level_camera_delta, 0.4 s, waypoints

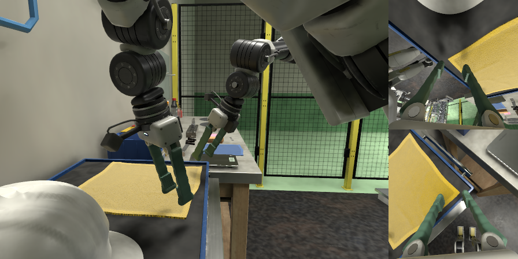R 32 216 756, -41 86 29, 64 5 77, 50. L -37 215 473, 24 96 17, -59 0 81, 50. Camera 1238, 0 18 98, 100 0 0

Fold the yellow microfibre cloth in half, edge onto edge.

R482535513500500500495 L508540508500500500495
